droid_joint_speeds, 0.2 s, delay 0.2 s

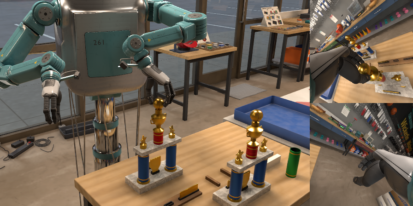R joints 4 43 -24 135 -6 -81 65, 423 -280 322, 34 -3 -94, 88 -34 33, 34, tips 15 22 124, 21 71 125, 4 72 125. L joints 85 15 -99 101 55 -106 132, 448 84 340, 1 0 -100, -69 -73 0, 39, tips 15 -19 125, 22 -73 125, 4 -73 125. Torso joints 520. Base. Camera 1491 -384 781, -85 37 -36, 39 92 1

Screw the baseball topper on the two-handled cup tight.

[0.00, 0.00, 0.00, 0.00, 0.00, 0.00, 0.00, 0.65, 0.000, 0.000, 0.000, 0.000, 0.000, 0.000, 0.000, 0.000, 0.000, 0.12, 0.41, -0.15, 0.51, -0.39, 0.69, -0.94, 0.77, 0.001, -0.025, -0.007, 0.000, 0.015, -0.004, 0.000, -0.013, -0.004, 0.000, 0.000, 0.000, 0.00]
